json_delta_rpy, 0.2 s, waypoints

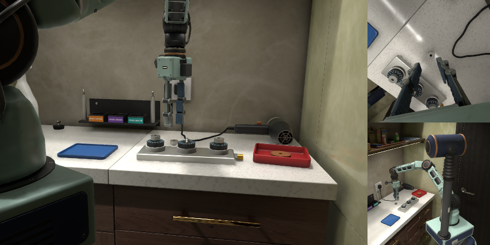R 619 189 947, -1 -1 -100, 100 2 -1, 43. Base. Camera -93 -360 1107, 80 57 -19, 59 -81 2

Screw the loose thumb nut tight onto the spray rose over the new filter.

{"arm": {"position": {"x": 5.3, "y": 7.2, "z": -8.0}, "rotation": {"roll": 0.0, "pitch": 0.0, "yaw": 9.0}}, "base": {"forward": -0.3, "left": 0.2, "turn_left": 0.0}}
